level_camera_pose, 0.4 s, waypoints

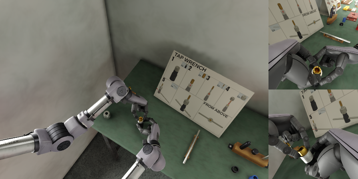R 23 945 398, -64 41 65, 71 0 70, 24, tips 15 25 124, 22 63 125, 5 65 125, -12 43 56, -28 40 51. L 20 906 408, 7 83 -55, -94 -12 -31, 7, tips 15 -29 124, 21 -58 126, 5 -45 62, -12 -43 56, -28 -40 51. Base. Camera 1011, -1 84 54, 100 2 0
R506736350436541565571500570024t500500500i500500500m500500500r500500500l500500500 L505726352507583445406488469007t500500500i500500500m500500500r500500500l500500500 B500500500

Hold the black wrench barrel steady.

R506737349436541565571500570007t502537484i498481492m500483492r500499501l500499501 L505727352507583445406488469007t500501500
